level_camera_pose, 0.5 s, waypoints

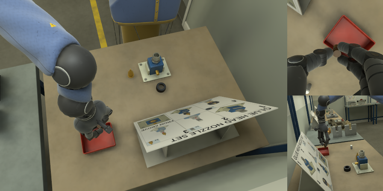R -148 657 149, 1 100 1, -64 2 -77, 8, tips 0 -15 177, 15 14 178, -15 16 178. Camera 763, 2 92 38, 100 -2 0
R463664287501600501436502423008t500500500i500500500m500500500

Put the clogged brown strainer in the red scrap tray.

R458669280501600500431500428000t500502499i500498499m500497499
